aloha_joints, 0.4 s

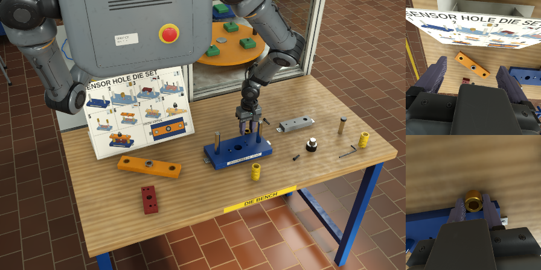R joints 7 43 -41 57 -40 -25 61, 303 -446 33, 0 0 -100, 9 -100 0, 34. L joints 12 -2 -36 99 15 -111 22, 425 20 340, 0 0 -100, 0 -100 0, 94. Torso joints 787. Base. Camera -938 119 1144, 73 -22 -64, -29 -96 0
[0.213, -0.043, -0.627, 1.720, 0.261, -1.929, 0.378, 1.00, 0.126, 0.746, -0.723, 0.996, -0.702, -0.432, 1.070, 0.36, 0.787, 0.000, 0.000, 0.000]

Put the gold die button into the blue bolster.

[0.213, -0.044, -0.628, 1.719, 0.261, -1.929, 0.379, 1.00, 0.106, 0.777, -0.705, 1.061, -0.727, -0.452, 1.103, 0.00, 0.787, 0.000, 0.000, 0.000]
